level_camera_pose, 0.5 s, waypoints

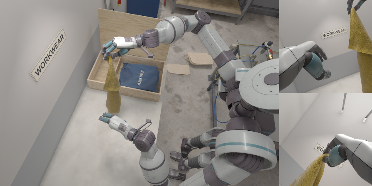R -126 678 663, -70 69 -17, -67 -72 -18, 0, tips 21 52 152, 30 70 154, 6 67 153. L -112 908 402, -52 71 47, 75 64 -15, 49, tips 21 -23 153, 30 -93 155, 6 -93 155. Base. Camera 2146, 5 84 54, 100 -6 0
R469670416430569483433428482000t500500500i500500500m500500500 L472727350448571547575564485049t500500500i500500500m500500500 B500500500

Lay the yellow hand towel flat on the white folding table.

R468669416446577466436436457000t504529486i499479491m501492496 L465719358492562578594530485049t500499500i500501500m500501500
